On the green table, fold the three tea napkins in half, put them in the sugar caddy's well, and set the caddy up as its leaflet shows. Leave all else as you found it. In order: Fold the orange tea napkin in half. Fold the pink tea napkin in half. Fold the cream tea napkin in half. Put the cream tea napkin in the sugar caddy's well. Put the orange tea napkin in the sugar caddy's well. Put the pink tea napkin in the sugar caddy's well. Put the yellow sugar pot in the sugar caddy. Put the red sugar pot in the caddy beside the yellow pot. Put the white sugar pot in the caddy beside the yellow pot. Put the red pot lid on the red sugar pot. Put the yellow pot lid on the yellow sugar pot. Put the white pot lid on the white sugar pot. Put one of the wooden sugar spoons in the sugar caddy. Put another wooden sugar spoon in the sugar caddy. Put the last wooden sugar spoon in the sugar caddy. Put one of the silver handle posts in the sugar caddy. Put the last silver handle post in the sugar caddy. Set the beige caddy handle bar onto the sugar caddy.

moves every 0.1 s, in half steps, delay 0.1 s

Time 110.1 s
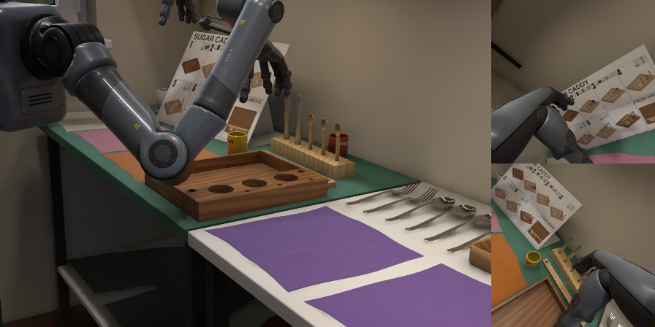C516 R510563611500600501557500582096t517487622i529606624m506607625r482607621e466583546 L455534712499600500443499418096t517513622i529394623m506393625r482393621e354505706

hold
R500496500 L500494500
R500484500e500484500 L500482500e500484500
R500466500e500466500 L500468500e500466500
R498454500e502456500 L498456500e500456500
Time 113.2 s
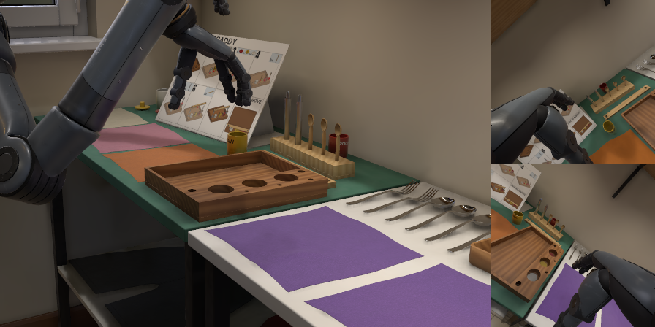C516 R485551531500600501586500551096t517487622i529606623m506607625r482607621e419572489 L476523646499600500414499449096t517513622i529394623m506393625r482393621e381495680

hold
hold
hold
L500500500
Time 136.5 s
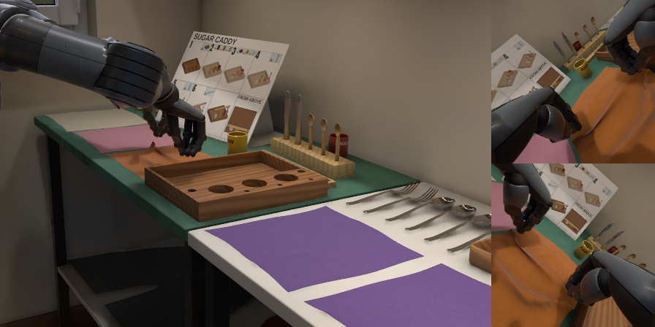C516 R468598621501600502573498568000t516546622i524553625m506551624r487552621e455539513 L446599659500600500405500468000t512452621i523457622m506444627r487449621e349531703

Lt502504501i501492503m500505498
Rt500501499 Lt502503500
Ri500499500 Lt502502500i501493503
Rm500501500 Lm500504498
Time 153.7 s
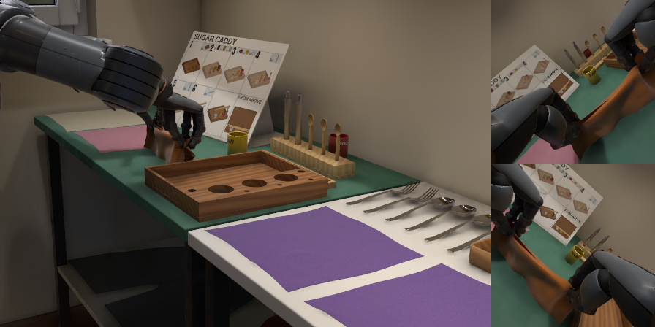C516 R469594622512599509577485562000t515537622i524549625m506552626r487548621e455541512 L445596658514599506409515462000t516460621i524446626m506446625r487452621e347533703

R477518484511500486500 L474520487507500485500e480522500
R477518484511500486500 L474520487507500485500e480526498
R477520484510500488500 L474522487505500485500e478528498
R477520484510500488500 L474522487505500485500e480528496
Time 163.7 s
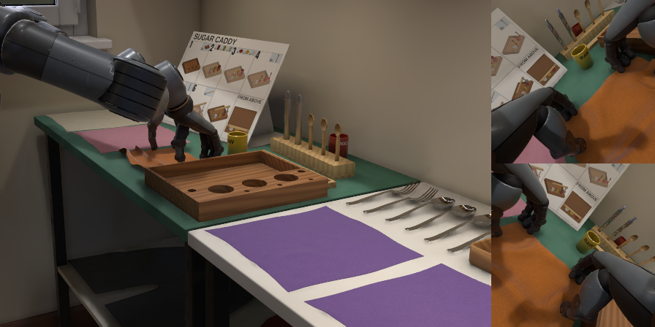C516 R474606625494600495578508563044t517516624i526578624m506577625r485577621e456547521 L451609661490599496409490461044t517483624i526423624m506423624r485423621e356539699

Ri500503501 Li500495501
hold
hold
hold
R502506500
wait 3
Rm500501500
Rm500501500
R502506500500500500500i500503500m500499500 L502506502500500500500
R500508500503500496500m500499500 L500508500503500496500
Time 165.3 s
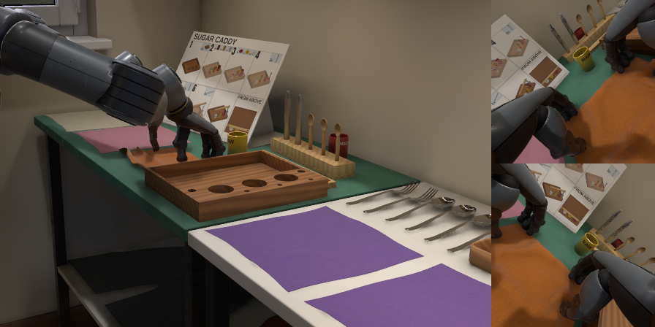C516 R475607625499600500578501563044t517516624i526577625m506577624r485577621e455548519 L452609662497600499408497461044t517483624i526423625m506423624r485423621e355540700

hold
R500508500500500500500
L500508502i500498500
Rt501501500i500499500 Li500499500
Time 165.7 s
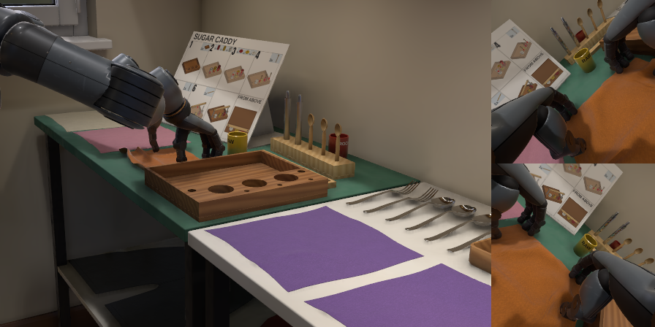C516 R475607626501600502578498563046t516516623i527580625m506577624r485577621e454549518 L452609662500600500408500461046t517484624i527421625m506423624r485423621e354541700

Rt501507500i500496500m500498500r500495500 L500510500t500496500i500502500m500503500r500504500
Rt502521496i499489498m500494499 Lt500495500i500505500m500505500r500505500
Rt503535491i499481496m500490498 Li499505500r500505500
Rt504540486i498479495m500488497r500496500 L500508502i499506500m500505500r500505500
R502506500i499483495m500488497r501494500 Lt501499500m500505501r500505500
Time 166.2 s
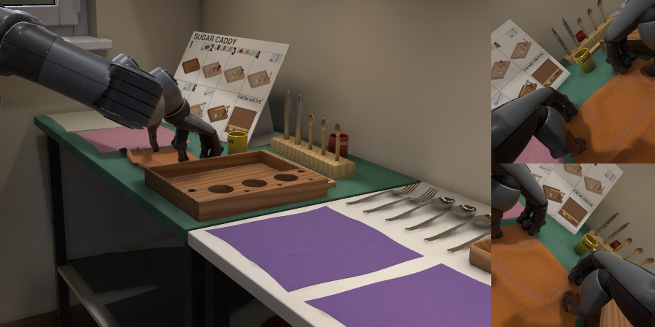C516 R475607625501600502578498563020t518533621i526569623m506572623r485573621e454549518 L452609662500600500408500461043t516484624i526422625m506427624r485427621e354541700

R500506500t502513494i499488497m500489498r501492500 Li499507499m500505500r500505500
Rt502512495i499487496m500490498r501493500 Li499507499m500505500r500505500
Rt502513494i499486496m500491498r500495500 L496510499i499507500m500506500r500505500
R500508500t502515493i499484495m500490498r500495500 Li500505500m500505500r500505500
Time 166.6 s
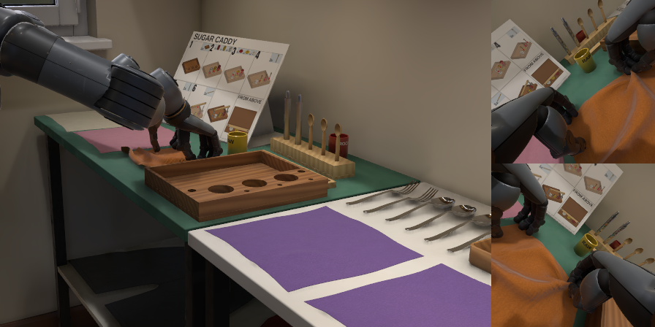C516 R475608626502600502578497563000t519549616i525561622m506563622r486565621e454549518 L452609662500600500408500461036t517482624i526428625m506433625r486433621e354541700

Rt502516492i499483494m500491498r500496500 Li500505500m500506500r500506500
Rt503518491i499482493m500491497r500496500 L498510500i499506500m500506500r500506500
Rm500491497r500497500 Li499506500m500506500r501506500
R500508498t503519490r500497500 Li499507500m500507500r501506500
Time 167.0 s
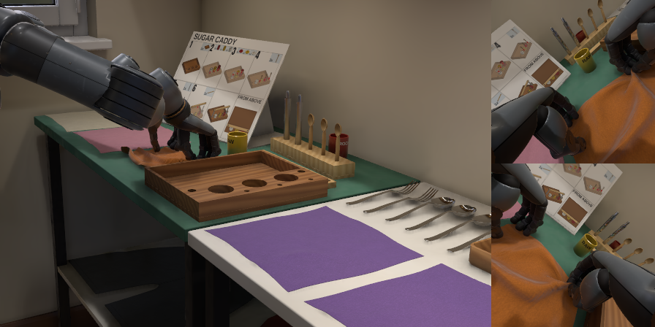C516 R475608626502600502578497563000t519548617i525561623m506560623r486560621e454549518 L452609662500600501408500461031t517483624i525432625m506438625r486440621e354541700

Ri498481493m500491496 Li499508499m500507499r501506500
Rt503519490m500490496 Li499509499m500502499r501506500
R500508500t503520489r500499500 Li499507500r501506500
R500508500i498480492m500490496r500499500 Li499506500r500505499
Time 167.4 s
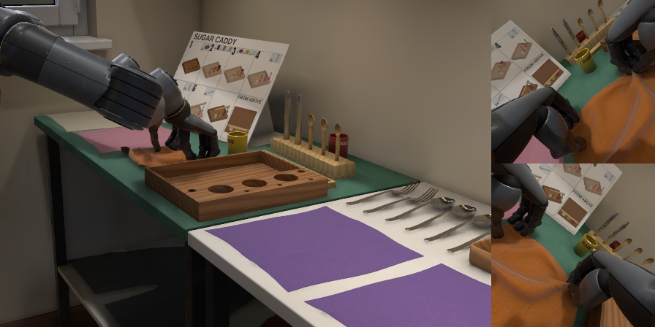C516 R475607626502600502578497563000t519548618i525561624m506559623r487557621e454549518 L453609662500600501408501461025t517482624i525441625m506442625r487448621e354541700

Rt503521489m500490496 Lt500494500i500503499m500502500r500500499
R500506500r500499500 Lt501478496i499512495m500507498
Ri498479491r500499500 Lt503464489i498520491m500511495r500499500
R500508500t503522488m500489495r500499500 Lt504461483i498524488m500513494r500502500
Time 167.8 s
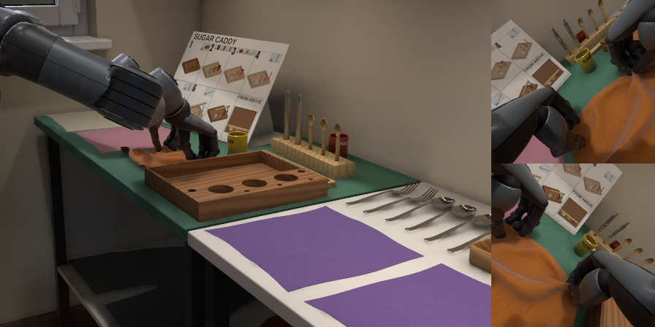C516 R475607626502600502578497563000t519549618i525561624m506558624r487556621e454549518 L453609662500600501408501461015t517475623i524443625m506445624r487450620e354541699

Ri498478491r500499500 Lt504471487i499518492m500510496
R500506500 Lt504472487
Rr500499500 L500508500t505471487i498520491m500508497
Rt503522487 L500510500t505470485i498522490m500510496
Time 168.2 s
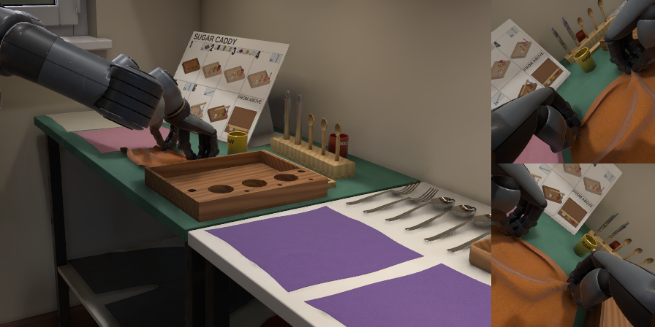C516 R475607625502600502578497563000t519549618i525561624m506557624r487555621e454549518 L452610662500600500408500461000t516463621i524451623m506452622r487452621e354541700

R500508500r500499500 Lt505469484i498522489m500511495
Ri498477490 Li498522489m500512495
Lt506469484
L498510500i498520489
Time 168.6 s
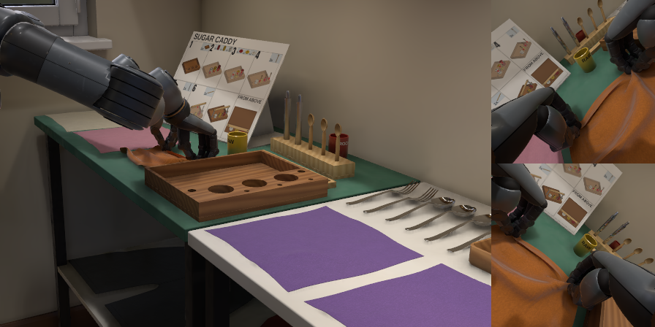C516 R475607625502600502578497563000t519549618i525561624m506557624r487554621e454549518 L452610662500600500408500461000t515462621i523455623m506453624r487452620e354541699

Lt507467484
R500506500 L498510500
R502502500 L498504500
R502494500 L498498500
R502480502 L500484500t508467483m500511493
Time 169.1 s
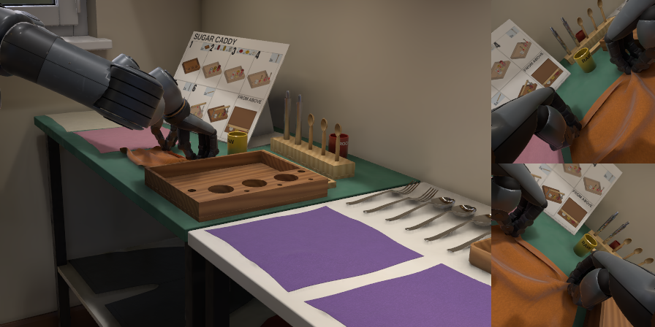C516 R475607625502600502578498563000t519549618i525561624m506557624r487554621e454549518 L452609662500600500408500461000t514462622i523456623m506453624r487452620e354541699

R502466502498500500500 L500468500t508468483
R502458502 L498460498
R504456503 L500454498498500502500m500513492
R504458501 L500456500
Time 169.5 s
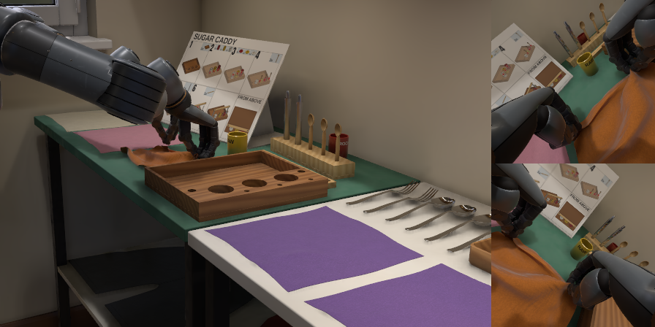C516 R475601626501600501578498563000t519549618i525561624m506556624r487554621e455546518 L452604662499600500408500461000t513458621i523456623m506452625r487452620e353539700

R504468501 L500468500
R500486500 L500484500t508474487i499512492m500508493r500496500
hold
Lt508471484i499515490m500509493
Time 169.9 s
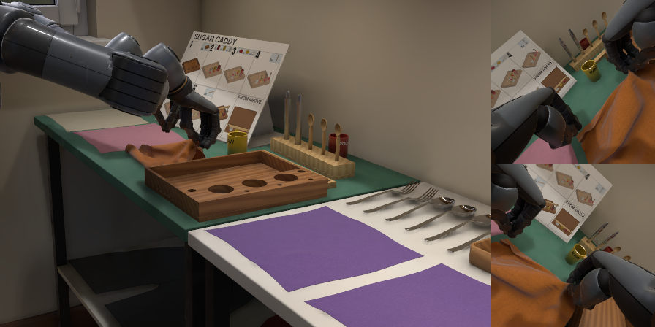C516 R476594626501600501578498563000t519549618i525561624m506556624r487554621e456544518 L452597662499600499408498461000t513457620i523455623m506451625r487452620e353535701

R500500500 L500500500t507477488i499514492m500509494
Lt505485493i499510495m500507496
L498500498t504491496i499507497m500505497
L498502498t503494497i500503498m500502498r500499501
L496504497t502501500i500497500m500498499r500498500
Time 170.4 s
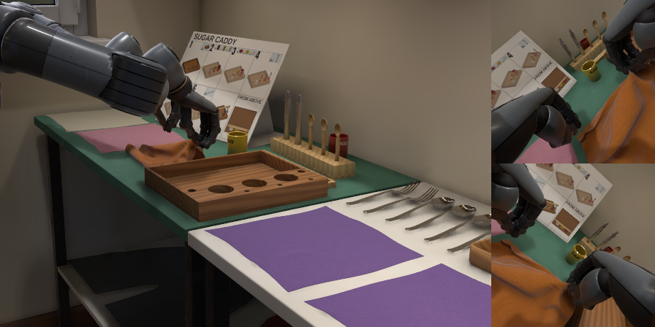C516 R476594626501600501578498563000t519549618i525561624m506556624r487554621e456544518 L452597662499600499408498461000t514456620i524452623m506449625r487448620e353535701

L496504497t501512502i501485502m500489501r499491500
L496504497t501510502i501490502m500493501r500495500
L497504495t501513503i501489502m500491501r499492500
L495506495t501505501i500496500m500497500r500496500
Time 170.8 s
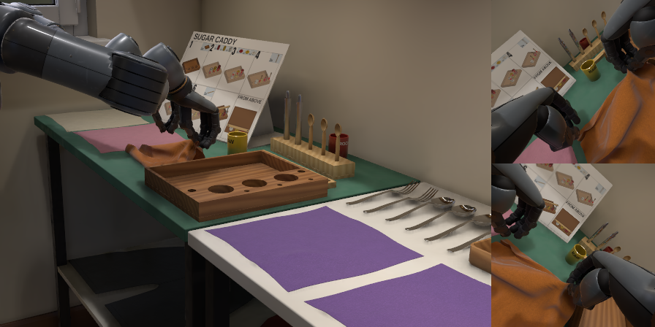C516 R476594626501600501578498563000t519549618i525561624m506556624r487554621e456544518 L452598661499600499408498461007t515464621i525441625m506441625r486442621e353536701

L495504495t501508501i501493500m500493500r499492500
L496504497t501501500i500499499m500499499r500498500
L496504497500500498500t500506501i501495500m500494500r499494500
L497504495t500501501i500499500m500498500r500498500
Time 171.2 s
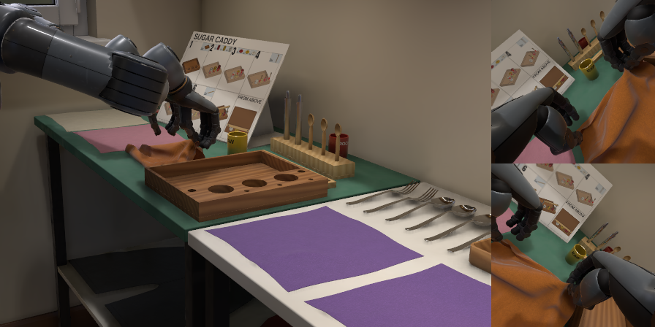C516 R476594626501600501578498563000t519549618i525561624m506556624r487554621e456544518 L451599660499600499408498461021t516472623i525434625m506435625r486435621e353536701

L496504497t500507500i501493500m500493500r499493500
L496506497t501500500i500500499m500500499r500499500
L494504497t501505500i500495499m500495499r500495500
L495504495t501501500i500499500m500499500r500499500
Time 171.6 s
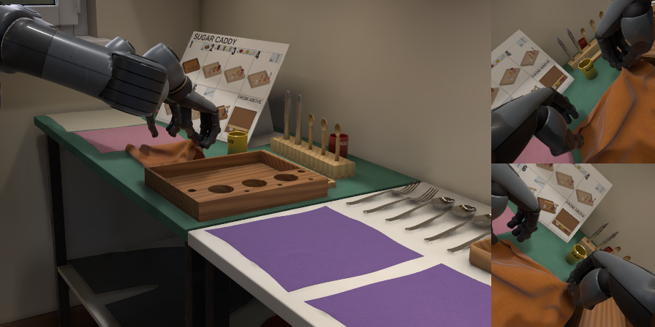C516 R476594626501600501578498563000t519549618i525561624m506556624r487554621e456544518 L450599660499600499408499461030t516476623i526430625m506430625r485430621e352537701

L496504497t500506500i501493500m500494500r499494500
L497504495t500502500i500499500m500499500r500498500
L498510498t500507500i501494500m500494500r499494500
L498520498m500495500r500495500
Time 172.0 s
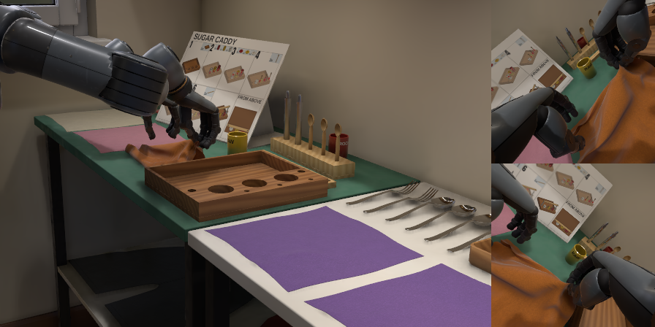C516 R476594626501600501578498563000t519549618i525561624m506556624r487554621e456544518 L449600659499600499408499461038t517480623i526426625m506426625r485426621e352538701

L498528500
L500530500
L500526500
L500516500
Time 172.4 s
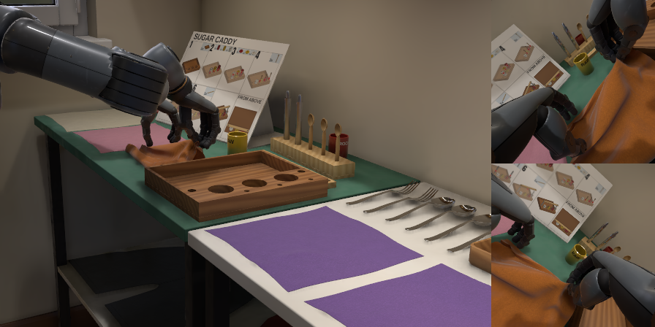C516 R476594626501600501578498563000t519549618i525561624m506556624r487554621e456544518 L449606658499600499408499461047t517485623i526422625m506421625r485421621e352541700

L500508500
hold
hold
hold
hold
